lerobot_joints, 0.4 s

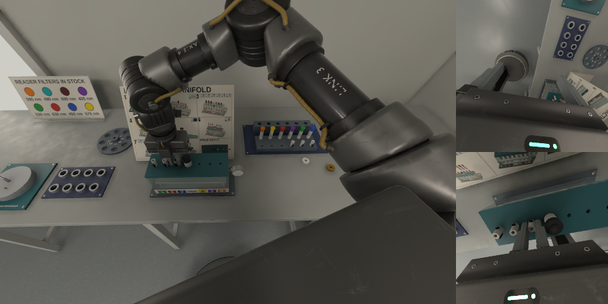R joints 108 -4 -114 92 -64 16 26, 492 14 150, 1 0 -100, -34 -94 -1, 14. L joints 156 48 -139 112 -84 38 -156, 420 420 381, -1 0 -100, 92 -39 0, 110. Torso joints 772. Base. Head -21 52. Camera 120 -27 621, 57 -22 -79, -36 -93 0
{"right_j1.pos": 107.7, "right_j2.pos": -4.2, "right_j3.pos": -113.8, "right_j4.pos": 91.7, "right_j5.pos": -64.1, "right_j6.pos": 16.4, "right_j7.pos": 26.0, "right_grip.pos": 13, "left_j1.pos": 156.0, "left_j2.pos": 48.4, "left_j3.pos": -138.8, "left_j4.pos": 111.6, "left_j5.pos": -83.5, "left_j6.pos": 38.5, "left_j7.pos": -155.6, "left_grip.pos": 100, "t1.pos": 772.2, "forward.pos": 0.0, "left.pos": 0.0, "turn_left.pos": 0.0, "pan.pos": -21.2, "tilt.pos": 51.9}

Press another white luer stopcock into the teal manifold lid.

{"right_j1.pos": 108.4, "right_j2.pos": -3.9, "right_j3.pos": -113.3, "right_j4.pos": 91.9, "right_j5.pos": -64.5, "right_j6.pos": 17.3, "right_j7.pos": 25.9, "right_grip.pos": 25, "left_j1.pos": 156.1, "left_j2.pos": 48.4, "left_j3.pos": -138.8, "left_j4.pos": 111.7, "left_j5.pos": -83.5, "left_j6.pos": 38.5, "left_j7.pos": -155.5, "left_grip.pos": 100, "t1.pos": 772.3, "forward.pos": 0.0, "left.pos": 0.0, "turn_left.pos": 0.0, "pan.pos": -21.1, "tilt.pos": 51.9}
